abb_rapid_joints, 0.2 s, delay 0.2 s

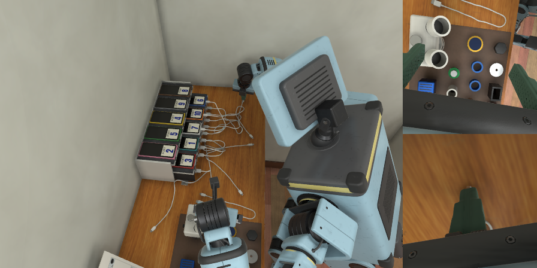R joints 110 58 -79 93 73 -95 114, 554 -408 29, 4 -20 -98, -99 -17 -1, 0. L joints 148 87 -76 125 129 -99 -26, 335 335 278, 11 -40 -91, -97 -25 0, 110. Torso joints 338. Base. Camera 181 655 1125, 33 -53 -78, -88 -47 -5
T_ROB_R: MoveAbsJ [109.6,57.6,-79.3,92.9,72.8,-95.2,114.3], vmax, fine, tool0;
T_ROB_R: g_MoveTo 0.0;
T_ROB_L: MoveAbsJ [148.3,86.7,-76.3,124.7,128.7,-99.5,-25.6], vmax, fine, tool0;
T_ROB_L: g_MoveTo 109.6;
Set_torso [338.3];
Set_base [0.0,0.0,0.0];

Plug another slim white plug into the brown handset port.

T_ROB_R: MoveAbsJ [111.0,58.7,-82.5,94.3,73.4,-93.4,115.7], vmax, fine, tool0;
T_ROB_R: g_MoveTo 0.4;
T_ROB_L: MoveAbsJ [148.5,86.6,-76.2,124.6,128.8,-99.7,-25.5], vmax, fine, tool0;
Set_torso [337.1];
Set_base [0.2,0.1,0.0];
